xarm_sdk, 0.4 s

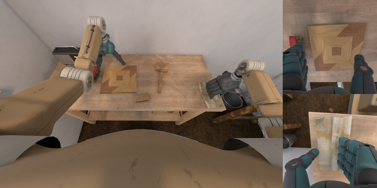R 454 -571 934, 0 0 -100, -4 100 0, 62, tips 0 -50 181, 43 38 184, 14 38 184, -14 38 184, -43 38 184. L 653 241 1036, 0 0 -100, 0 -100 0, 156, tips 0 97 180, 43 -93 183, 14 -93 183, -14 -93 183, -43 -93 183. Camera 86 -3 1570, 48 1 -88, 1 -100 0
right.set_servo_cartesian([453.8, -571.1, 933.6, 179.8, 0.2, -177.7])
right.set_gripper_position(337)
right.move_thumb(0.0, -50.0, 180.7)
right.move_index(42.7, 37.8, 184.1)
right.move_middle(14.2, 37.8, 184.1)
right.move_ring(-14.2, 37.8, 184.1)
right.move_little(-42.7, 37.8, 184.1)
left.set_servo_cartesian([653.1, 241.4, 1036.4, -179.9, 0.1, 0.0])
left.set_gripper_position(850)
left.move_thumb(0.0, 96.6, 180.2)
left.move_index(42.7, -93.4, 183.4)
left.move_middle(14.2, -93.4, 183.4)
left.move_ring(-14.2, -93.4, 183.4)
left.move_little(-42.7, -93.4, 183.4)

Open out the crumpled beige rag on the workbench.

right.set_servo_cartesian([453.6, -556.6, 930.2, 177.9, 0.1, -177.6])
right.set_gripper_position(193)
right.move_thumb(0.0, -31.8, 180.6)
right.move_index(42.7, 28.6, 184.0)
right.move_middle(14.2, 28.6, 184.0)
right.move_ring(-14.2, 28.6, 184.0)
right.move_little(-42.7, 28.6, 184.0)
left.set_servo_cartesian([653.0, 241.3, 1036.6, -179.9, 0.2, 0.0])
